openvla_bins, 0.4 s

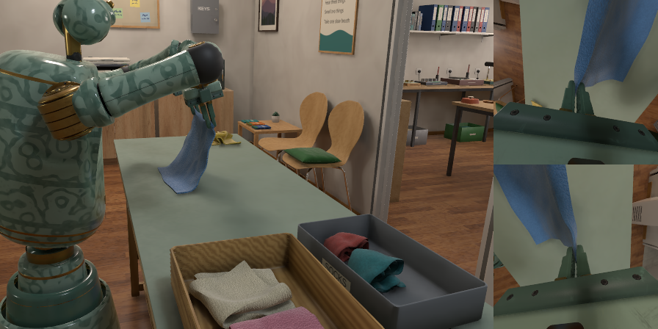R -109 -125 1348, 23 90 37, 92 -32 21, 5. L -183 -193 1580, 25 90 35, -91 34 -22, 5. Base. Camera 469, 2 -96 -28

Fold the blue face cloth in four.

134 86 118 133 133 110 15 135 85 119 133 133 111 16 128 128 128
